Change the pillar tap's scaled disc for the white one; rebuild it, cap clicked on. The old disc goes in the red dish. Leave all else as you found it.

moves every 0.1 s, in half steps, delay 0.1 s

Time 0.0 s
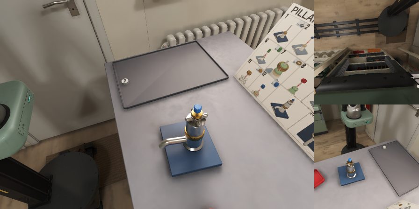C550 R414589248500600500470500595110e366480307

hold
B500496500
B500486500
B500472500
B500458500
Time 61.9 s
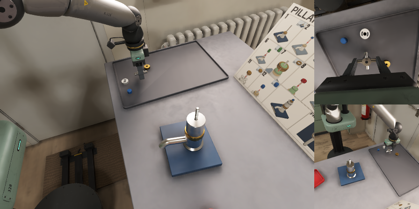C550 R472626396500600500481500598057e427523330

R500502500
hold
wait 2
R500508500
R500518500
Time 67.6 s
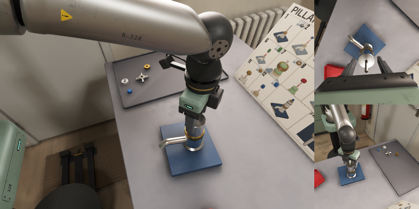C550 R518601314500600500554500584064e436511291

R500508500
hold
hold
R500500500500500500460
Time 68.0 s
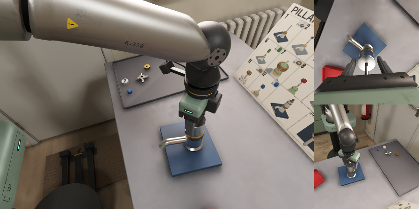C550 R518603314500600500554500584064e436512291

R500500500500500500460
R500500500500500500460
R500500500500500500490
R500500500500500500490
R500500500500500500490
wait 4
R500488500
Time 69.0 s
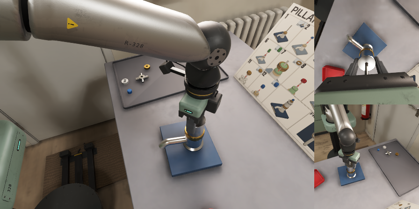C550 R518603314500600500554500584047e436512291

R500474500
R500454500
R500438500e488484492
R499428502e486484492
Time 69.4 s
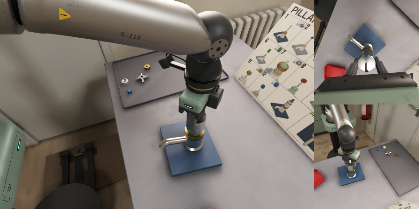C550 R518596314500600500553500585047e434509290

R500428500
R500428500
R499428502
R494434515
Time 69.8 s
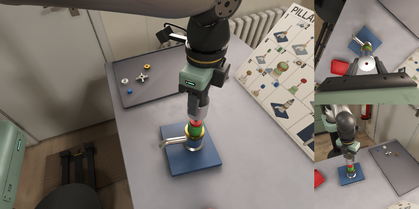C550 R517579314500600500554500584047e431506290

R485446535
R475474564
R469506585
R465528592
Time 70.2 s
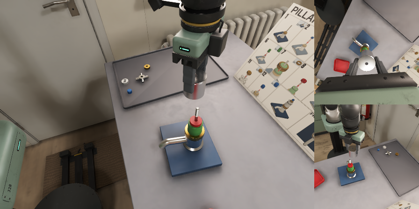C550 R513571324500600500554500584047e428504295

R465540590
R467548586
R467554586
R467556584
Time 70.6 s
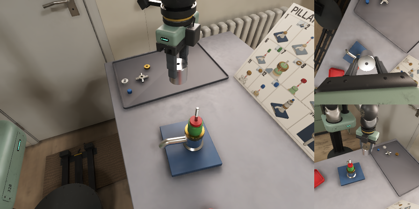C550 R506580344500600500554500584047e427505304

R468558582
R468560580
R468560582
R470558583
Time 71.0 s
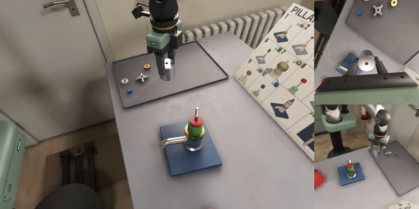C550 R499593362500600500554500584047e427510314

R471560579e507534542
R474566567e510536536
R479570552
R489566530
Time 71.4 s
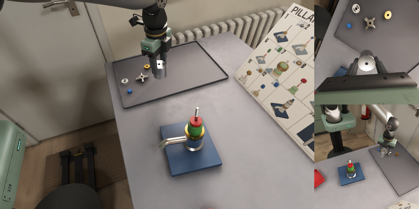C550 R492607378500600500553500584047e429519323

R497558510
R500540500
R498524499
R500510500
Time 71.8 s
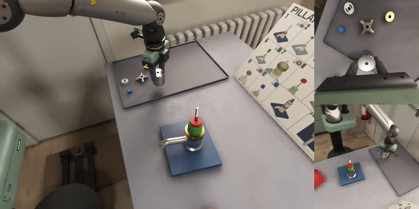C550 R492618381500600500554500584047e431523325

hold
R500500500
hold
hold
R500510500
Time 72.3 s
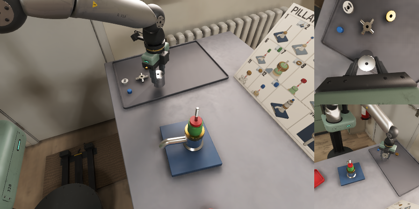C550 R492619381500600500554500584047e431523325

R500518500
R500524500
R500522500
R500518500
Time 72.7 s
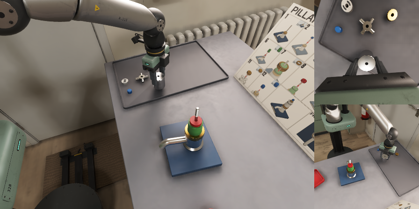C550 R491623381500600500554500584047e432525326

R500512500
hold
hold
R500502500500500500516
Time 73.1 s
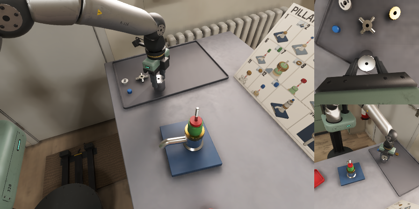C550 R492625381500600500554500584047e432526326

hold
hold
hold
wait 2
R500484500
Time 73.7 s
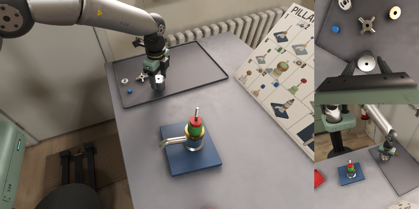C550 R492626381500600500554500584063e432526326

R501466498
R506440487500506500500
R513422470500514500500
R520422445500522500500
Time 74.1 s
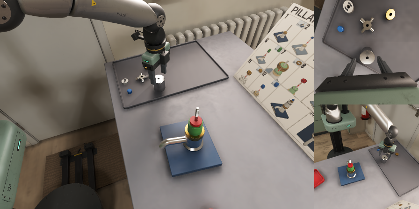C550 R493613378500600500558500582063e430519323

R528432425500530500500
R533438416500534500500
R533438414500536500500
R533438414499536502500
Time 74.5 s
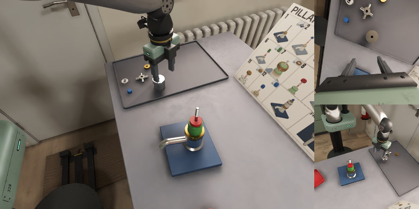C550 R500599360501600500576499565063e427510314

R533440416499534502500
R533442414500536500500
R534442412500536500483
R535446410500536500500
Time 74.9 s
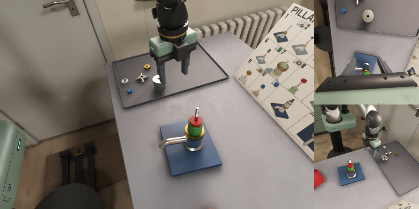C550 R507586341500600501591500542047e427505305

R537452409498538499500e507494460
R535466408500538500500
R535482410500536500500
R528506431500528500500
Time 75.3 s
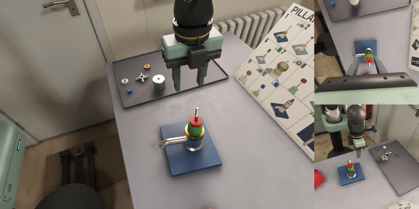C550 R515578321500600500599500514046e428504297

R520526454500520500500
R510530474498512499500
R503522490
R500512500500500500500
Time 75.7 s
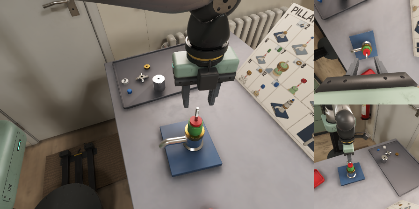C550 R517583314500600500600500504046e431506296

hold
R500500500
hold
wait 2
R500514500
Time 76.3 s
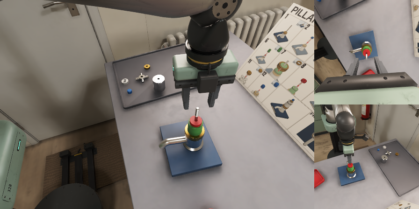C550 R518584314500600500600500504046e431506296

R500532500
R500550500
R500560500
R500554500
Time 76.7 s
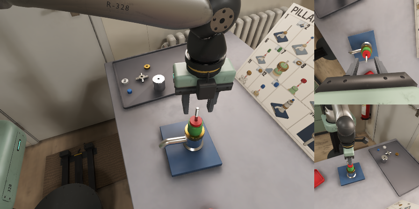C550 R518592314500600500600500504046e433509296

R500542500
R500526500
R500516500
R500508500
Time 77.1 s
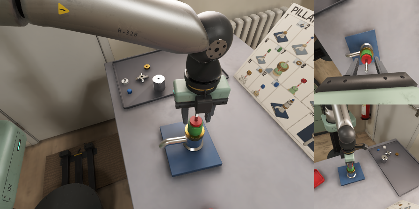C550 R518600314500600500600500504046e434511297

hold
R500500500
R500498500500500500460
R500500500500500500460
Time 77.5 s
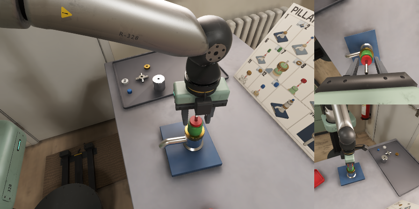C550 R518601314500600500600500504046e434511297

R500500500500500500462
hold
hold
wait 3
R500490500
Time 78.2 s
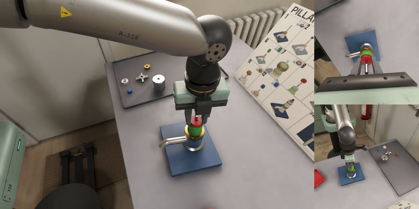C550 R518601314500600500600500504030e434511297

R500476500
R500456500
R500442500
R500434500
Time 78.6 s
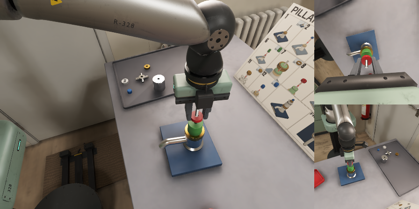C550 R518592314500600500600500504030e432508296

R497432503
R491436516
R480446534
R466474559
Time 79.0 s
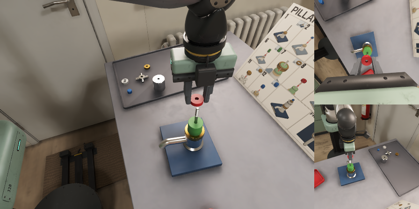C550 R515578318500600500600500504030e428504297

R454502578
R449520587
R447528589
R449532589
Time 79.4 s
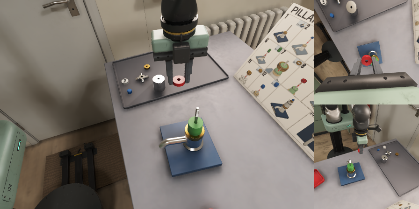C550 R505581336500600500600500504030e422501305

R449534587
R450536585e487502532
R449536587e489506532
R450536585
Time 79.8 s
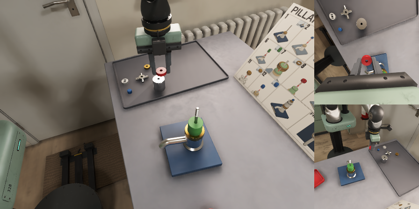C550 R493589355500600500600500504030e419502312

R448536587
R450538585
R450540585
R450538585
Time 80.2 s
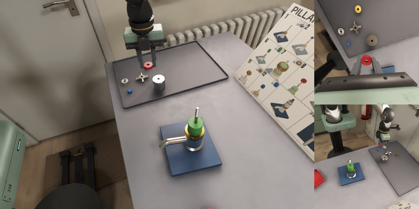C550 R482597374500600500600500504030e416505322

R450536585
R450536585
R450538585
R450538585
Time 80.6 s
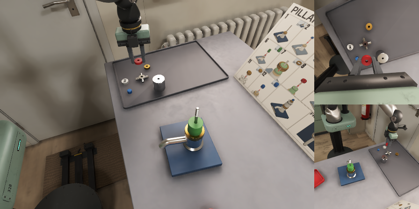C550 R471605393500600500600500504030e413511333

R451540583
R455548574
R466556561
R480560534
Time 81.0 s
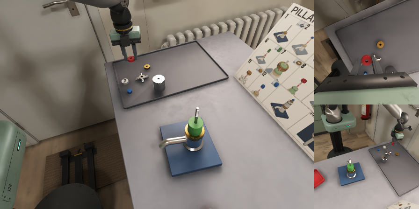C550 R461616409500600500600500504030e411521344

R492556512
R499542502e513520506
R500526500
hold
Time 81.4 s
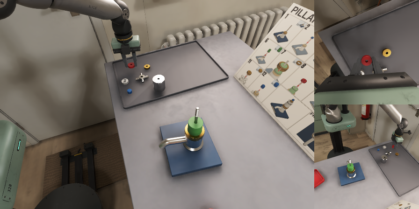C550 R461626411500600500600500504030e413525346

R500502500
hold
hold
hold
R500510500
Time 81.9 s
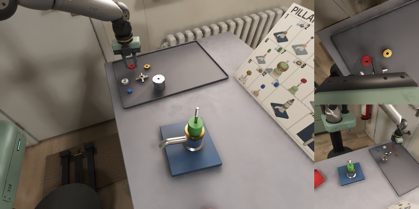C550 R461626411500600500600500504030e413526346

R500518500
R500524500
R500522500
R499518502
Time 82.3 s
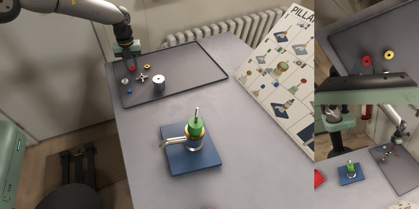C550 R461631411500600500600500504030e413528347

R499512502
R500506500
hold
hold
R500502500500500500517
